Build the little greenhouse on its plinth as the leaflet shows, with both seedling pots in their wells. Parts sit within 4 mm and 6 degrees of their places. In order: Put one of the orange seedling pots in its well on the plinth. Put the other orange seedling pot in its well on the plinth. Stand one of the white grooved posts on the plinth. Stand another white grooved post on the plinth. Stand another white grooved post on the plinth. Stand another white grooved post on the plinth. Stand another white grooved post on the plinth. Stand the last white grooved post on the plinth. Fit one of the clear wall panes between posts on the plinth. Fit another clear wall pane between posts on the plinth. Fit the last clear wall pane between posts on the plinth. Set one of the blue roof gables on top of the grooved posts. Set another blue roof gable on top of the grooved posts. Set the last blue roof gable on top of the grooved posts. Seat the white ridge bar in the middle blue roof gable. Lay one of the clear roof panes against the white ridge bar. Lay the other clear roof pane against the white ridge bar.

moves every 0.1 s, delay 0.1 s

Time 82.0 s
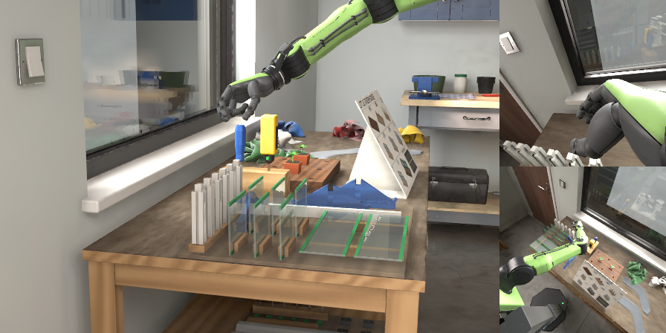C511 R496555660481567428403500526034t515523624i524571625m506571625r490540566e587488713

R500524500e501525500
R500529500e503531500
R500526500e502527500
R499523499e501524500
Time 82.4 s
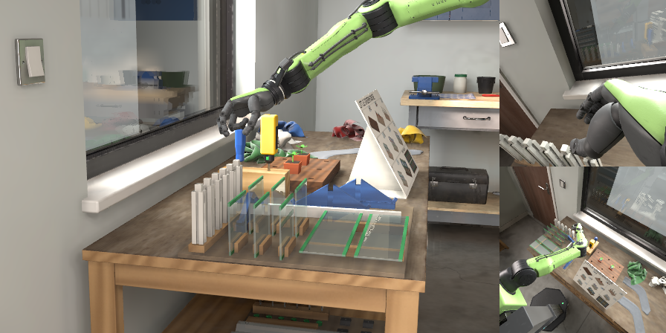C511 R496566661480567428403500526034t515523624i524571625m506571625r490540566e588499713

R499522499e500523500
R499523499e500523500
R499523499e500523500
R499522499e500522500
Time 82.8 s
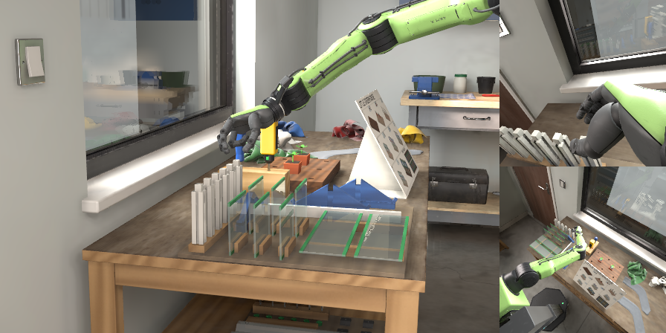C511 R496574660480567428403499526034t515523624i524571625m506571625r490540566e588507713

R499523500e500523500
R499523500e501523500
R500523499e500523500
R499519499e498517500
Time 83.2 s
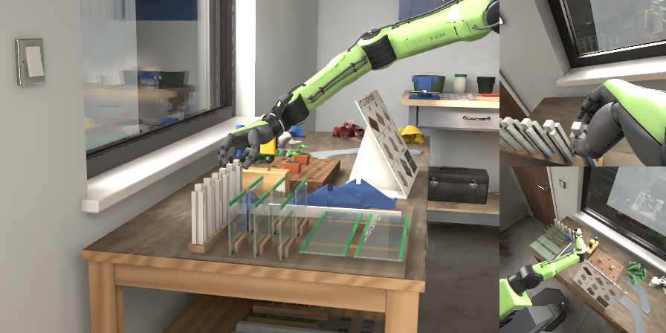C511 R496585661480567428403499526034t515523624i524571625m506571625r490540566e588519713

R499513500e497511500
R500506500
hold
hold
